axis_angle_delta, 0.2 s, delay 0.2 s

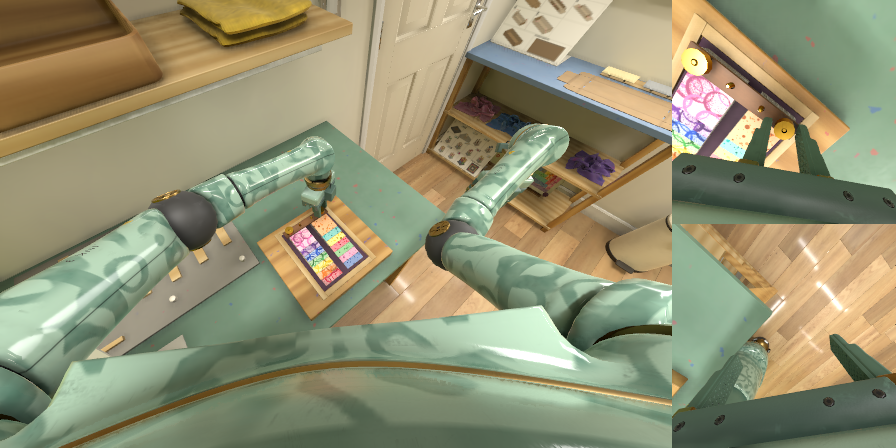R 438 -457 117, 0 0 -100, 0 -100 0, 110. L 504 -3 75, 0 1 -100, 86 -50 0, 31. Base. Camera 109 -8 637, 51 -6 -86, -11 -99 0

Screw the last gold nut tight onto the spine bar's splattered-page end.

right position: 0.0 0.0 0.0
left position: 0.0 0.1 -0.1; rotation: 0.05 0.04 1.00 0.5; gripper: 0.0
base: 0.0 0.0 0.0
